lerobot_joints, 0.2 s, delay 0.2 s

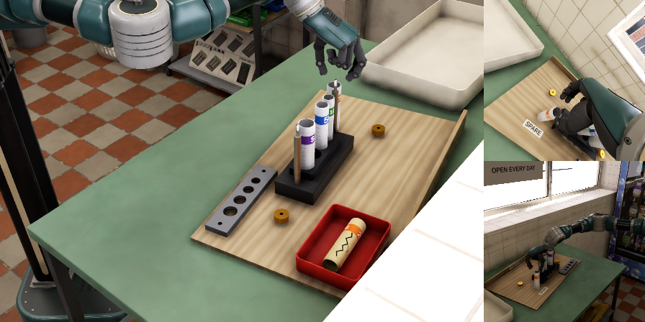R joints 84 34 -84 77 50 -76 68, 703 -167 150, -1 -1 -100, 93 -37 -1, 40, tips 15 19 124, 23 75 126, 6 74 126, -10 41 66, -21 39 59. Torso joints 695. Base. Camera 530 -1219 748, -3 79 -61, 100 -1 -5
{"j1.pos": 83.7, "j2.pos": 34.3, "j3.pos": -84.3, "j4.pos": 77.3, "j5.pos": 50.3, "j6.pos": -76.5, "j7.pos": 68.1, "grip.pos": 42, "thumb_x.pos": 14.8, "thumb_y.pos": 19.3, "thumb_z.pos": 124.3, "index_x.pos": 23.4, "index_y.pos": 74.5, "index_z.pos": 125.6, "middle_x.pos": 6.4, "middle_y.pos": 74.2, "middle_z.pos": 125.6, "ring_x.pos": -9.7, "ring_y.pos": 40.7, "ring_z.pos": 66.0, "little_x.pos": -21.1, "little_y.pos": 39.0, "little_z.pos": 59.5, "t1.pos": 694.7, "forward.pos": 0.0, "left.pos": 0.0, "turn_left.pos": 0.0}

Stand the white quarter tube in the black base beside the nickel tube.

{"j1.pos": 83.5, "j2.pos": 34.8, "j3.pos": -84.7, "j4.pos": 78.2, "j5.pos": 50.1, "j6.pos": -76.2, "j7.pos": 68.8, "grip.pos": 42, "thumb_x.pos": 15.0, "thumb_y.pos": 20.0, "thumb_z.pos": 124.3, "index_x.pos": 23.4, "index_y.pos": 74.6, "index_z.pos": 125.6, "middle_x.pos": 6.4, "middle_y.pos": 74.1, "middle_z.pos": 125.6, "ring_x.pos": -9.7, "ring_y.pos": 40.9, "ring_z.pos": 65.4, "little_x.pos": -20.9, "little_y.pos": 38.9, "little_z.pos": 59.5, "t1.pos": 694.4, "forward.pos": 0.0, "left.pos": 0.0, "turn_left.pos": 0.0}
